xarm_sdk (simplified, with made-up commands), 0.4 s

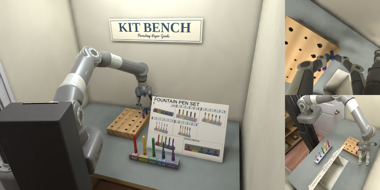R 718 -239 97, 1 -7 -100, 19 -98 7, 11, tips 0 -19 176, 30 124 158, 0 16 178, -30 124 158. Base. Camera -603 -365 875, 89 10 -45, 8 -100 -6
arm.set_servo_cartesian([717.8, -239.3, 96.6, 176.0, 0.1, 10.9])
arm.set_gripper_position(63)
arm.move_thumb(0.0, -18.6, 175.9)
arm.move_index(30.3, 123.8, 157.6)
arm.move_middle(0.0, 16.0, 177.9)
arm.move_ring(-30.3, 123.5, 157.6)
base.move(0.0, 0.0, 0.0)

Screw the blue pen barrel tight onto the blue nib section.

arm.set_servo_cartesian([700.5, -228.1, 163.7, 175.9, 0.0, 19.0])
arm.set_gripper_position(0)
arm.move_thumb(0.0, -8.4, 171.8)
arm.move_index(30.3, 110.9, 167.9)
arm.move_middle(0.0, 1.1, 171.5)
arm.move_ring(-30.3, 110.5, 167.8)
base.move(0.0, -0.1, 0.0)
